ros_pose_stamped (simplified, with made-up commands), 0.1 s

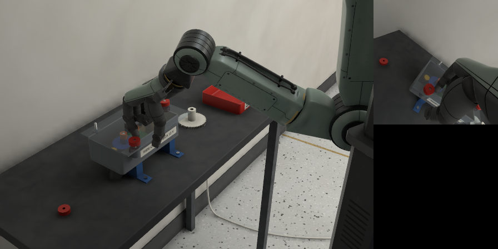R 356 282 938, 0 0 -100, 91 41 0, 24, tips 19 26 149, 19 86 150, 8 53 90, -13 48 80. Camera -472 643 1528, 74 -42 -53, -50 -87 0
pose: {position: {x: 0.3565, y: 0.2817, z: 0.9379}, orientation: {x: -0.545, y: -0.838, z: 0.000, w: 0.003}}
gripper: {position: 0.0239}
thumb: {thumb_x: 0.0194, thumb_y: 0.0262, thumb_z: 0.1489}
index: {index_x: 0.0194, index_y: 0.0859, index_z: 0.1501}
middle: {middle_x: 0.0081, middle_y: 0.0526, middle_z: 0.0896}
ring: {ring_x: -0.0135, ring_y: 0.0482, ring_z: 0.0797}

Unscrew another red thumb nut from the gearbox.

pose: {position: {x: 0.3657, y: 0.3032, z: 0.9406}, orientation: {x: -0.545, y: -0.838, z: 0.000, w: 0.001}}
thumb: {thumb_x: 0.0194, thumb_y: 0.0261, thumb_z: 0.1489}
index: {index_x: 0.0189, index_y: 0.0860, index_z: 0.1501}
ring: {ring_x: -0.0135, ring_y: 0.0482, ring_z: 0.0798}
